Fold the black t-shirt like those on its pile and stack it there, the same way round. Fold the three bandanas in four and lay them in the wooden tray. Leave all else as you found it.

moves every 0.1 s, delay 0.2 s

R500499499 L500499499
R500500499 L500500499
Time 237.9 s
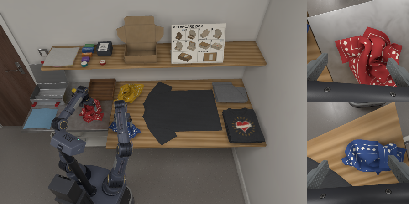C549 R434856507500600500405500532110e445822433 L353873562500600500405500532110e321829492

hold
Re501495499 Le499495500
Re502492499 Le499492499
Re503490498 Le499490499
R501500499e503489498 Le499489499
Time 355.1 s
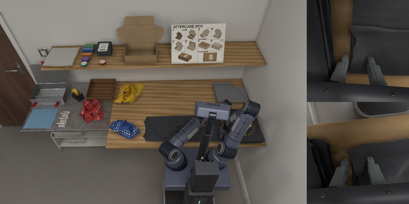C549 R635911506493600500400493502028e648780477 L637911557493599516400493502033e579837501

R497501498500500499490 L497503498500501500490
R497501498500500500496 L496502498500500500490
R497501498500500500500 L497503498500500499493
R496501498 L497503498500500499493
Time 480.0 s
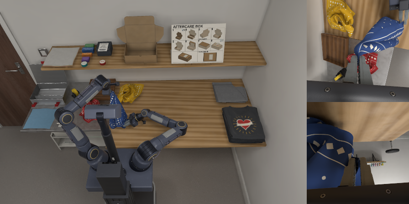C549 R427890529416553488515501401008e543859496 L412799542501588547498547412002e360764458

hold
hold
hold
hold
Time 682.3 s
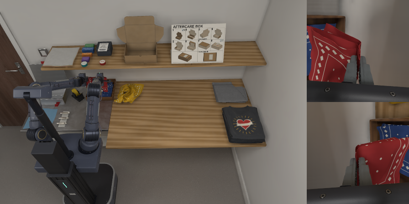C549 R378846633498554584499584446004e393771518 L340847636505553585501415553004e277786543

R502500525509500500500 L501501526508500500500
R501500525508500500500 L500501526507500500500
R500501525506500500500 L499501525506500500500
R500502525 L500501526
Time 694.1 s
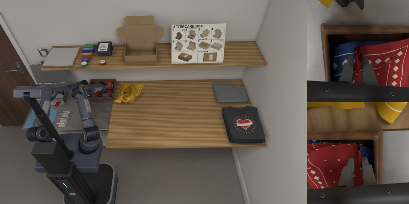C549 R378903631498593537498537407014e353804550 L341904636504593537502463593013e284824563

R500493497 L500493496501500500500
R500491495501500500500 L499491495
R501490494 L499488493
R500489493 L499487491
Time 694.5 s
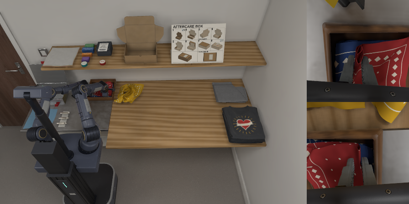C549 R378902630497593537498537407014e353803549 L341902635504593538502462593013e283823563

R500487493 L500487490
R499487492 L500488490
R500487492 L500487490
R500487492 L500487490
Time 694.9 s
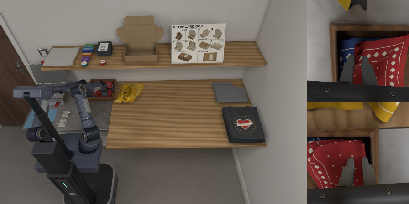C549 R378897628497592538498538407014e352799546 L341897631504592538502462592013e281818561

R500487493 L500487491e495494498
R500488493 L500488490
R500488492 L499488490
R500487492 L500487490
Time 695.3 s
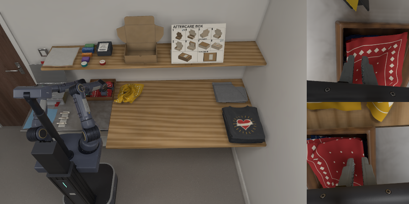C549 R378892625497593538498538407014e352795543 L341892628504592538502462592013e279813560

R500487492 L500487490
R499487492 L500487490
R500488491 L500488490501500500500
R501488491501500500500 L500487490
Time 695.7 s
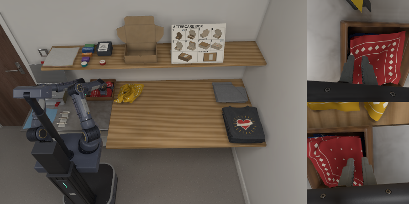C549 R378887622497592538498538407014e351791540 L340887624504592538502462593013e277809558

R500487492 L500487490501500500500
R500487492501500500500 L500487490
R499487491501500500500 L500487490501500500500
R500488491501500500500 L500488490
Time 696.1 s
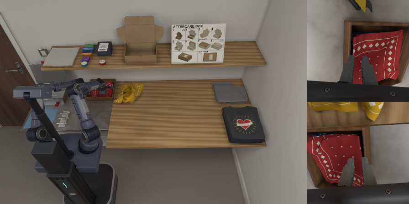C549 R378882619497592539498539408014e351787535 L340881620504592539502461592013e276804556

R500489492501500500500 L500489491501500500500
R500491493501500500500 L499491493
R500492495 L499493495501500500500
R500495496 L500495496
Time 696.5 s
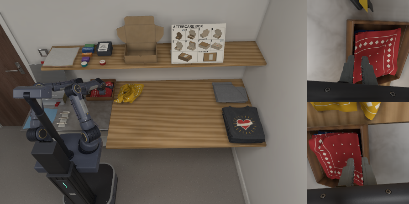C549 R378877615497592540498540408014e350783531 L340877616504591540502460591013e274800553

R500497497
hold
L499499499
hold
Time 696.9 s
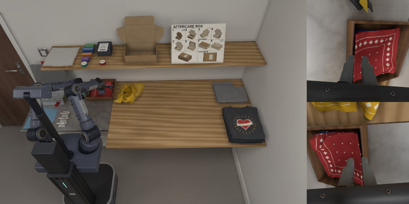C549 R378875614497591541498541409014e350782529 L340875615505591541502459591013e274798552

hold
R499500500501500501500
R498499503502501502500
R496498506504502503500
R493497509505503505500
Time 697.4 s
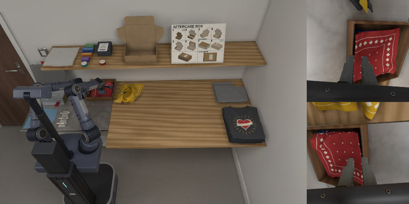C549 R377875615497591541497541409014e351781529 L340875615505591541502459591013e274798552

R492497512507504508500e507500504
R491496516509506509500e508501505
R493494518510508510500e509500504
R494492520511510511500e511500505
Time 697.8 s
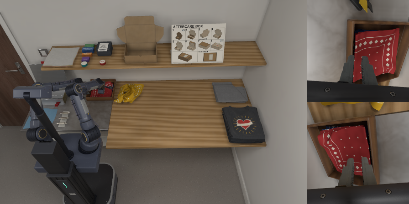C549 R375875620491586549488548413014e353781530 L340875615504591541502459591013e274798552

R497490520511512512500e513499505
R501490520511515513500e514499505
R505490519511517514500e515500505
R510492517509519513500e515500505
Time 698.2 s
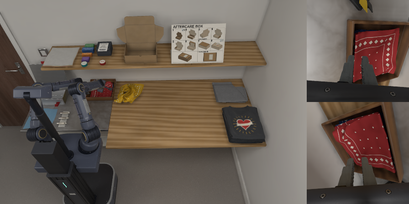C549 R373871628487576564466557425014e357781531 L340875615505591541502459591013e274798552

R516494514508521512500e517500505
R521499511506522509500e520501507
R529510508501521503500e525505510
R534520504494517496500e531510514
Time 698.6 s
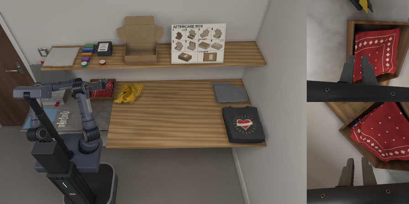C549 R378869636495565576437557448014e364780533 L340875615505591541502459591013e274798552

R534527497488512490500e535511515
R529528489483507489500e534512514
R524527483480503490500e536513512
R517525477477500494500e536514509
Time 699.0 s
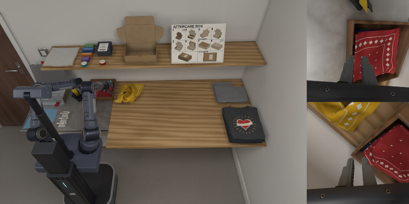C549 R392878636517572567431557456014e376783537 L340875615505591541502459591013e274798552

R510521474476497499500e535513506
R504515474477495502500e533513504
R502508475479492504500e532512502
R502503477482490505500e530511500
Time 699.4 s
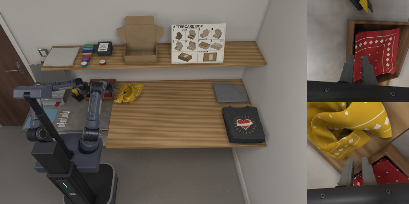C549 R398888627521589541434543438014e391788541 L340875615504591541502459591013e274798552

R502498480485490506500e527509499
R502495484489491506500e523509498
R503493488491491506500e520508497
R504493490493493505500e515507498
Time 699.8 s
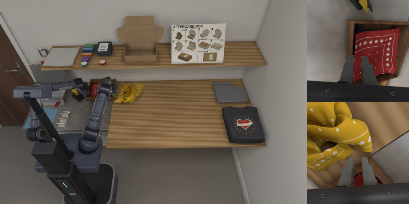C549 R399889618509598519442521422014e404792540 L340875615504591541502459591013e274798552

R503493492495495504500e512505499
R501495494497496502500e508504499
hold
hold
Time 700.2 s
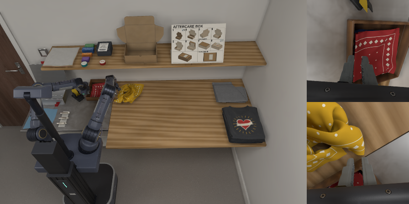C549 R401887614501599511448510415014e411794538 L340875615504591541502459591013e274798552

hold
R499501500500500500503 L499498497499500499500
R499504500499500500512 L498496494498501498503
R500507501498500500500 L495495491497502496500
R500509502498500500525 L494493489496502494505
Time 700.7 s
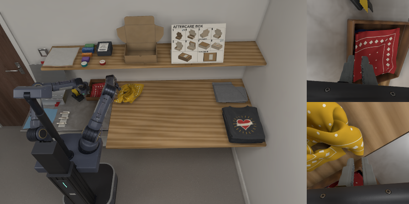C549 R401887614501599510449509414014e412794538 L340875615505591540502460591013e273798552

R499513503498500500500 L494492487495503492500e476502498
R499515503497500500517 L494491485493504490503
R500517502497500500500 L493492484493504490500
R500516501497500500500 L493493485494503491500
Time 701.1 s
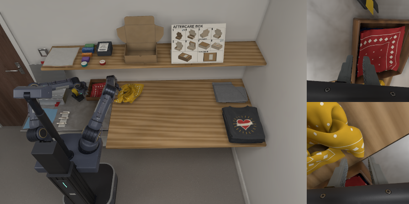C549 R401891615500600507449506414039e411798541 L338872611513593535502465594018e266797551

R500516501 L494493485494502491500
R499517501499500500500 L494495486495502491504
R500518500499500500500 L494495486495502491500
R500517500499500500500 L494496487496502492500
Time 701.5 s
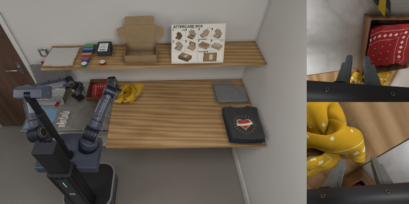C549 R401899617500600503450502414048e411804546 L336870605528593525502474597020e255798549

R500515500499500500500 L495497488496502493500
R499513500 L496498490496502494500
R499510499 L497498493497501495500
R499506499500500500500 L498499495499501497500
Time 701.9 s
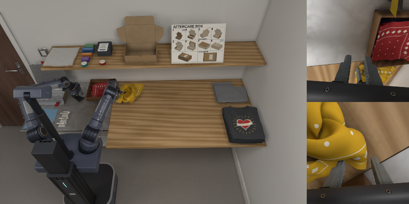C549 R401906617500600501449501414048e410809549 L333868600539590518502480598024e246799546

R500502499
L500499498500500499500
L500499499
hold
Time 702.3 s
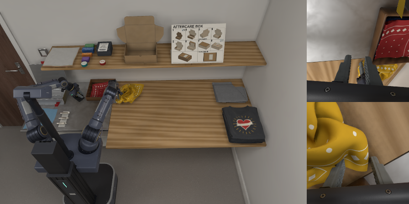C549 R401910617500600500450500414048e410811550 L332868598544589515503482598024e243801545

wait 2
R500500499
R500501499
R500502499
R499502499
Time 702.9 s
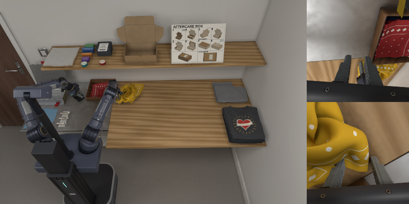C549 R401910617500600500450500414048e410811550 L332868598544589515502482598024e243801545

R499502499
hold
R500501499
hold
hold
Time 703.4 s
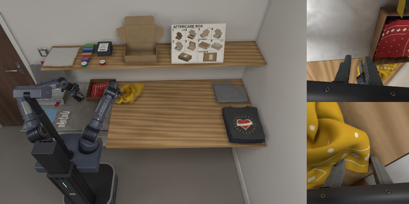C549 R401911617500600501449501414048e410811550 L332868598544589515502482598024e243801545

R499501499499500500492
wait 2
R500501498500500501500
R500501498500500501490
R500501498500500500490
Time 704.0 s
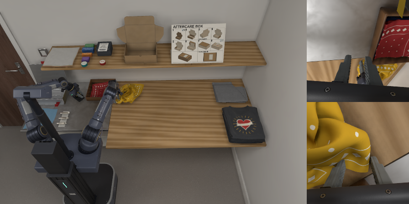C549 R401911617500600500449500414040e410812550 L332868598544589515502482598024e243801545

R499502498500500500492
hold
R499501498499500501492
R499502498
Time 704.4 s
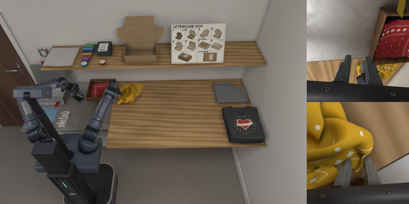C549 R401911617500600501449501414022e410812550 L332868598544589515502482598024e243801545

R500502499500500500492
R500502499500500500492
hold
hold
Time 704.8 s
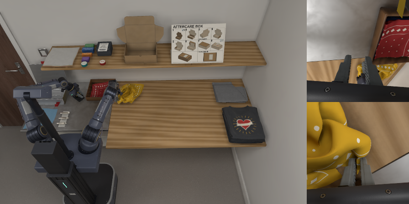C549 R401911617500600500449500414006e410812550 L332868598544589515502482598024e243801545

hold
R500501498
hold
R500502499500500500495
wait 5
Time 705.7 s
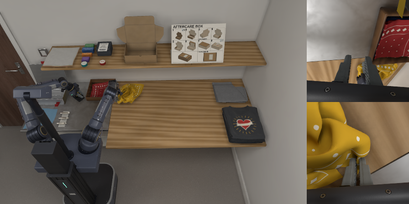C549 R401911617500600500449500414003e410812550 L332868598544589515502482598024e243801545

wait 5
R501497497501500500500 L499499498500500499503
R501492496502500500500 L499499497499500499500
R502485494503500500500 L498499496499501498500
R502478492505500500500 L498499494499501496500
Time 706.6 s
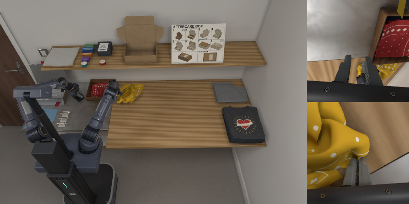C549 R401910617500600501449501414003e410811550 L332868598545588515502483598024e242801545

R502472490506500500500 L497500492498501495500
R502468489506500500500 L496500492498501494500
R502467488506500500500 L496500493498501494500
R502468486506500500500 L497499493498501494500
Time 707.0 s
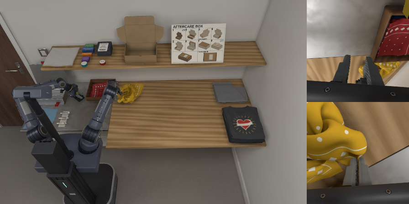C549 R402900614500600508449507414003e412802544 L331868595550586512503485599027e239802544

R502469485505500500500 L497499493498501495500
R503468484505500500500 L496500492499500495500
R503469483505500500500 L497500492499500495500
R503469483505500500500 L496500493498501495500
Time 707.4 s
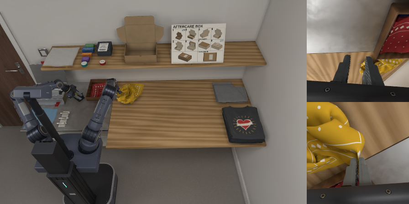C549 R402887608500599516449514415003e414790533 L330868593557582508503488599027e234806543

R502470483504500500500 L496500493498501495500
R501470482504500500500 L496500493498500495500
R501469482505500500500 L497500493499500495500
R500469483505500500500 L497500493499501495500
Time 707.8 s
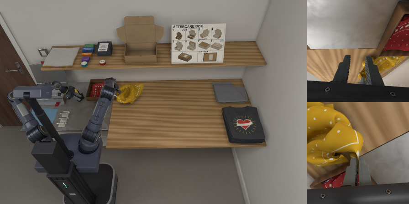C549 R404874601500597523449520416003e414780521 L328868590563578506502490599027e229809541

R499469484505500500500 L497500493498501495500
R498469484505500500500 L496501494498501495500
R498469486504500500500 L497500494499500496500
R497468487504500500500 L497500494499500496500
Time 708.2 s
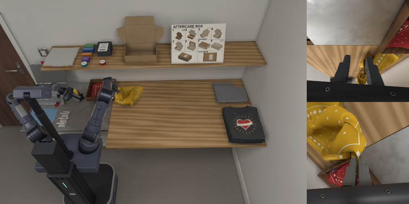C549 R403861594501595531449527418003e413773507 L327868588568573504503493600027e225812540

R496467487504499500500 L497500493499500496500
R496468487504500500500 L497500493499500495503
R496468487504500500500 L497500494499501495500
R496467487504500500500 L496501494498501495500e491517498
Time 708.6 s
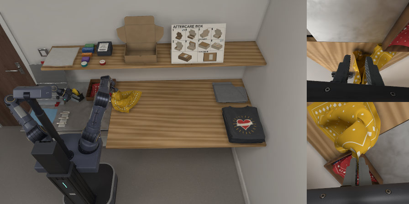C549 R402848589500593536450532420003e410768495 L325869585572569503502494600027e221816538

R496466488504500500500 L497500494499500496500e491515497
R496466488504500500500 L497501494499500496500e492512496
R496467488504500500500 L497500495499500496500
R497467489504500500500 L497500495499500495500
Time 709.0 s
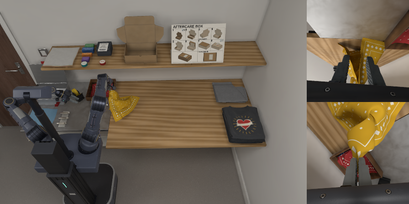C549 R400834584501591542450536422003e408765484 L324869583577564501502496600030e217822537

R497468491504500500500 L498500495499500495500
R497468491504500500500 L498501495499500496500
R496468492504500500500 L498500495499500496500
R495468493503500500500 L498500496499500496500
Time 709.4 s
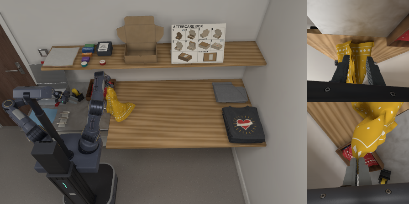C549 R398820580501588547450541424003e405765475 L323869581581558499502498600030e214826535

R492468494503500500500 L498500497499501497500
R490468495503500500500 L498501496499501497500
R488468496503500500500 L498500496500500497500
R487468496503500500500 L498500497500500497500
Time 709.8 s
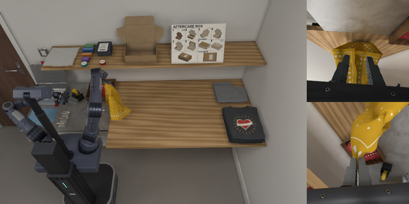C549 R396806577501586551450544426003e404765470 L322870580584554498503499600030e211830533

R485469498503500499500 L498500497500500497500
R485469499503500499500 L498500497499500497500
R485472499503500500500 L499500497500500497500
R488477499 L500500498500500497500
